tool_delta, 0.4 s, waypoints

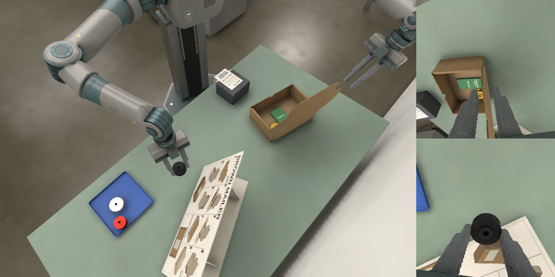R -148 882 346, 11 98 -18, 85 0 52, 50. L 503 765 636, -45 88 -16, 51 12 -85, 24. Base. Camera 1000, -4 88 47, 100 5 0

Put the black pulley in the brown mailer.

R496668477500500500490 L501500500 B500500500
